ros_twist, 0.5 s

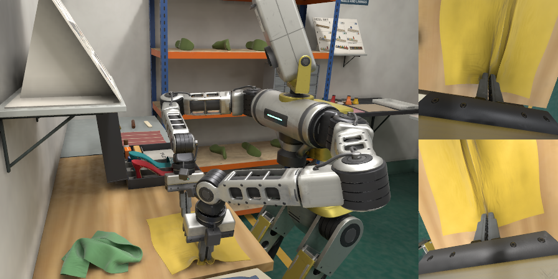R 385 -28 15, 3 22 -97, 99 -13 0, 3. L 414 180 16, -2 -23 -97, -99 13 -1, 4. Base. Camera 710 824 531, -40 -87 -30, -91 41 2

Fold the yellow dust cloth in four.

right_twist: {linear: {x: -0.001, y: -0.003, z: 0.013}, angular: {x: 0.00, y: 0.01, z: 0.00}}
right_gripper: {position: 0.005}
left_twist: {linear: {x: -0.002, y: 0.001, z: 0.014}, angular: {x: 0.00, y: 0.00, z: -0.01}}
left_gripper: {position: 0.007}
cmd_vel: {linear: {x: 0.000, y: 0.000}, angular: {z: 0.000}}
